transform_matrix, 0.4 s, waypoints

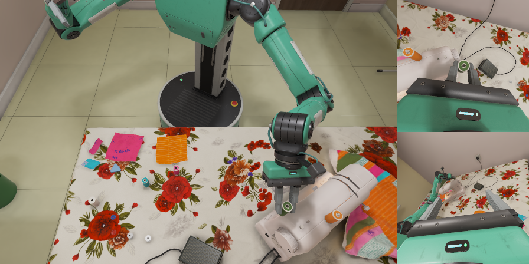R 532 -81 554, 37 88 -29, 81 -46 -36, 110. L 651 606 308, 55 38 -75, 56 -83 0, 24. Camera 906 485 903, -48 -26 -84, -51 86 2
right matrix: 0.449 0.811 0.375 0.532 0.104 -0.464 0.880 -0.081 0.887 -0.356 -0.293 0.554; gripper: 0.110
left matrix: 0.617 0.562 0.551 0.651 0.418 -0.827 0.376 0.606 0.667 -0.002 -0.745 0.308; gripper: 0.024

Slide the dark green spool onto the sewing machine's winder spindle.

right matrix: 0.450 0.811 0.375 0.533 0.104 -0.464 0.880 -0.082 0.887 -0.357 -0.293 0.554
left matrix: 0.583 0.628 0.517 0.631 0.461 -0.779 0.426 0.667 0.670 -0.010 -0.743 0.306; gripper: 0.016
